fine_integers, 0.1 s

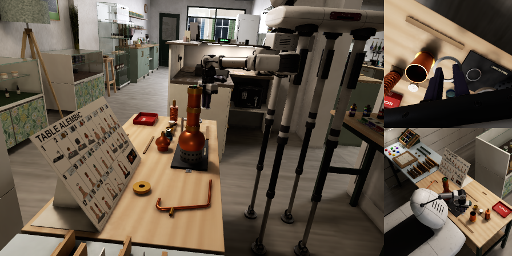R 552 192 171, 1 0 -100, -63 77 -1, 18. Base. Camera 566 1442 511, 4 -94 -35, -100 -6 6
55169,19160,17082,-10554,29473,-56,1814,0,0,0

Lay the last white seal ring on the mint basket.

55851,23690,20539,-10559,29455,7,2135,-3,22,1
